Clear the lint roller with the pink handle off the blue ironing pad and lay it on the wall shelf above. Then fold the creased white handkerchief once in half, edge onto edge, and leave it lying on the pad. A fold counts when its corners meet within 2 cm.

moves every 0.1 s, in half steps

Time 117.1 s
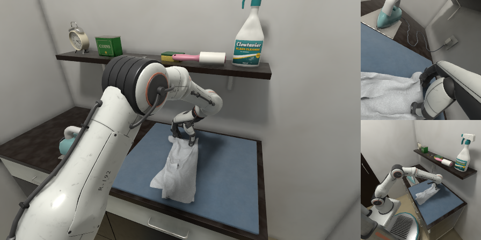C531 R504638434506599508427499569060t522526676i534608678m509608678r486557593l470555584e479529331

R507504497498492500500i500505500m500501500
R507506497498492500500t499489500i500510500m500508500
R507504497500492498500t500494500i500506500m500503500
R504504499500492498500t500490500i500511500m500507500
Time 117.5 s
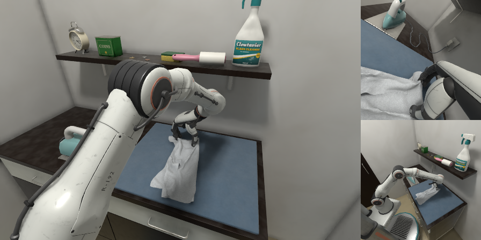C531 R505638434506599509423499563076t521516676i534615678m509613678r486557594l470556584e481531332

R504504499500492500500t500494500i500508500m500502500
R505504497498492500500t500489500i500512500m500507500
R507504495498494498500t500493500i500505500m500503500
R507504497500494500500t500490499i500508500m500508500
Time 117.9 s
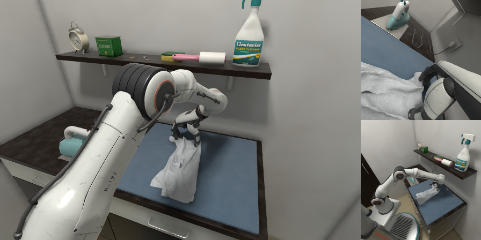C531 R506638434505600508419499559091t521508676i533624678m509618678r486557594l470556584e482533334

R507504497500494500500t500501500m500505500
R505504497500494498500t500497500i500511500m500509500
R505502497500494498500t500500501i500506500m500504500
R505504497500494500500t499493500i500510499m500508500
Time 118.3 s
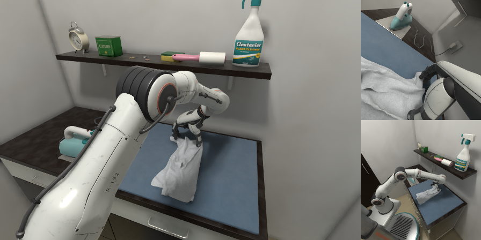C531 R508638434505599509417499555105t522504676i534635678m509627678r486557594l470556584e483534334

R507502497500494500500t500487500i500512499m500511500
Rt500487499i500505500
Rt500490499i500498501m500506500
Ri500494501m500504500
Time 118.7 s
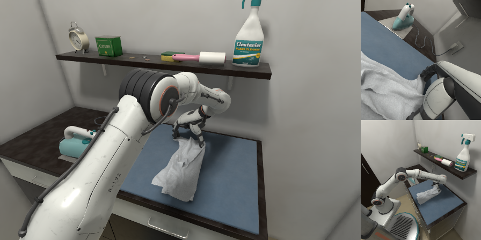C531 R509638434505599509415499553126t521492676i534643677m509636678r486557594l470556584e484535335

Rt500498500i500495501
Rt500504501m500499500
Rt500510502i500496501m500496500r500500498l501500499
R500502498498500498500t500509502i500497501
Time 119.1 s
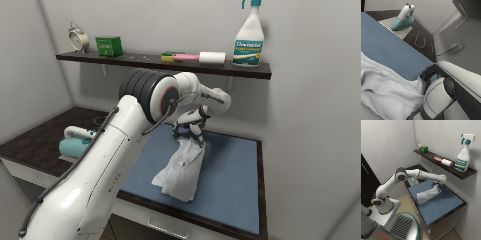C531 R509638434505599509415499553122t521494677i533638678m509636678r486557593l470556584e484535335

Rt501504501i500499500m500501500r500500499
R501504496t501496500i500503500m500506500r500500501l500500501
R503504495498498498500t500496499i500502500m500504500
R505504495t500492499i500506500m500507500
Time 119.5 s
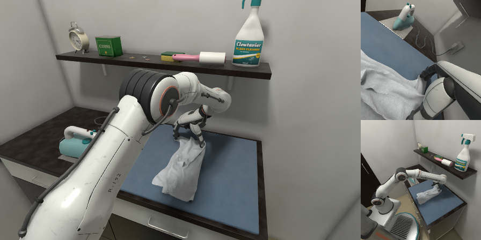C531 R509638434505599509415500553126t521493677i533641678m509640678r486557593l470556584e484536335

R505506497500498500500t500495499i500503500m500503500
R503504497500496500500t500494499i501506499m500506500
R503504497t500499500m500502500
R503504497498498498500t501496499i501506498m500505500
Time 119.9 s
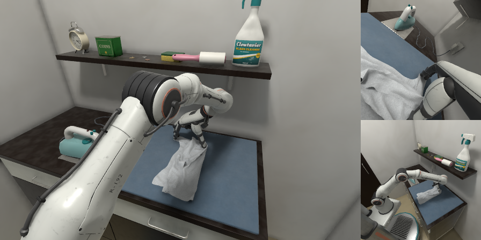C531 R510638433505599509414499551136t521487676i534648677m509646678r486557594l470556584e485537335

R505504497498498498500t501496499i500505498
R503504497t501495499m499504500
Rt500497499i500501500m499503500
Ri500498501
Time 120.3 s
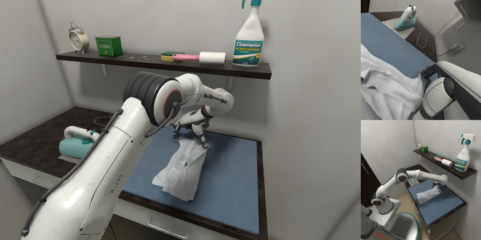C531 R511639433504599509414499550136t522483675i534652676m509649678r486557594l470556584e486537336

Ri500497501
Ri500497501
Rt499500500
R498496498t499503501i500497501m500499500
R497482495i500496501
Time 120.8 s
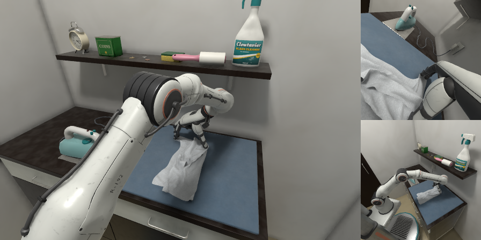C531 R511638433505600509414500550136t521484675i534648677m509649678r486557594l470556584e485537336

R498468489497504497500t500505501i500492501m500495500
R507462479495512497500t500509501i500488501m500490500
R517466469493516496500t500512501i500487500m500488500
R530476464491516496500t500513500i500488500m500488500
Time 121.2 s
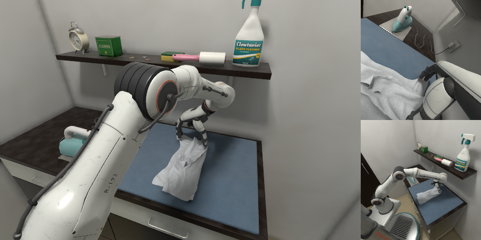C531 R513632429507600505418503557122t521494677i534635678m509639678r486557594l470556584e483532332

R536484465491516496500t500512500i500489500m500488500
R536488465493516496500t500512500i500488500m500488500
R536488465493516496500t500513500i500488500m500488500
R536488465493516496500t500512500i500489500m500488500
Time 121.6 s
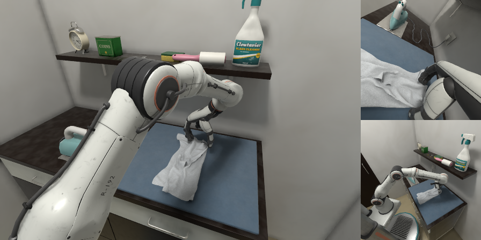C531 R522629420510599497426510567086t521512677i534618678m509622678r486557594l470556584e484528327

R534488466493514496500t500510500i500495500m500488500
R531490470493512496500t500503500i500496500m500495500
R525490477495510497500t500503500m500496500
R511494488497506497500
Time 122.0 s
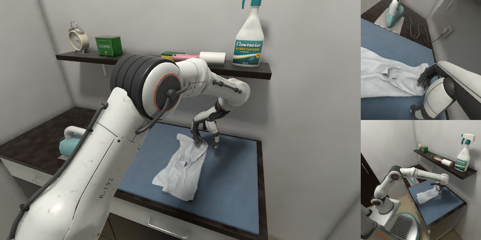C531 R529627415512599492433514573073t521519677i533613678m509613678r486557594l470556584e485526324

R501498496t501517498i499492499m500491498r500500497l501500498
Rt500502500i500499500m500499500r500499500l501500500
Ri500501500r500500501
R499504504t499494501i501503500
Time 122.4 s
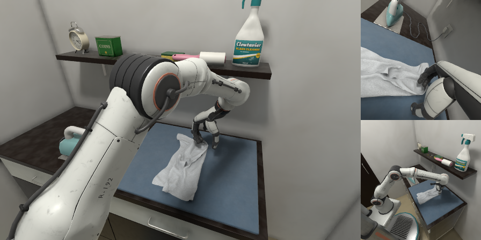C531 R529627415512599491433515573067t521523677i533611678m509611678r486557594l470556584e485526324

R504516517t500498500l500500501
R509528524
R506530520
R499526512
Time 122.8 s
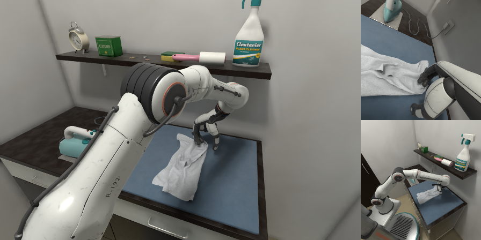C531 R530633419512599490433515573068t521522676i534611678m509611678r486557594l470556585e487531328

R494520511
R488514510
R479506510
R475500511
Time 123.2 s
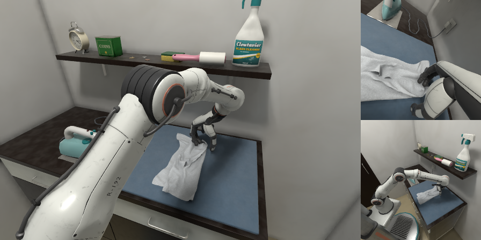C531 R527636422512599491433515573068t521522676i534611678m509611678r486557594l470556585e487532330

R474498515
R474498515
R474498515i500501501
R473498513
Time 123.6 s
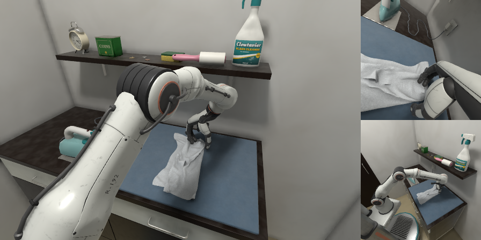C531 R523636425512599491433515573068t521522676i534611678m509611678r486557594l470556585e484532331

R473500513
R474500515
R474500515
R472500515i500502500
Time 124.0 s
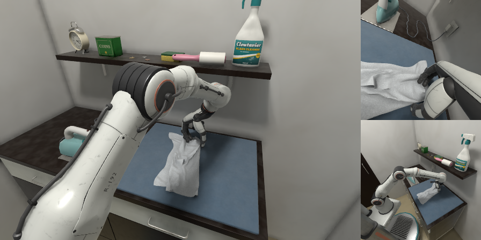C531 R516636429512599491433515573067t521522676i534610678m509611678r486557594l470556585e482532333

R473500513
R475500513
R474500515
R474502515i500503500
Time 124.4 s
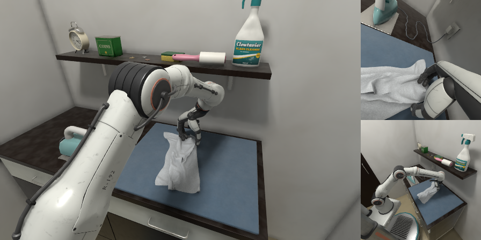C531 R511636432512599491433515573067t521522676i534610678m509612678r486557594l470556585e480532334

R477502513
R480500508
R489500504
hold
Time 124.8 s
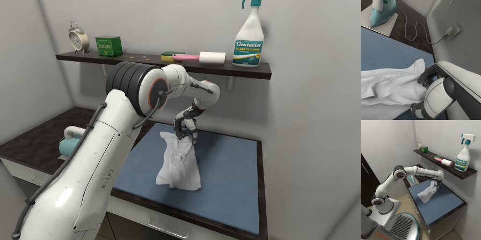C531 R507636434512599491433515573067t521522676i533611678m509612678r486557594l470556585e478532335

Ri500503500
hold
R501500496502500500500
R501498494509500504500
R501494494517500508500i501502500
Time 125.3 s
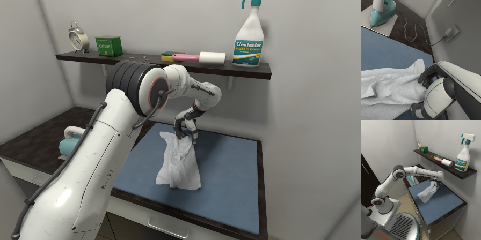C531 R507636434510599496433510573069t521522676i533613678m509612678r486557594l470556585e479531334

R504488493522500511500
R504488493524500511500i500499500
R504492493518500510500i500498500
R501494496513500507500t500504500i500496500m500496500
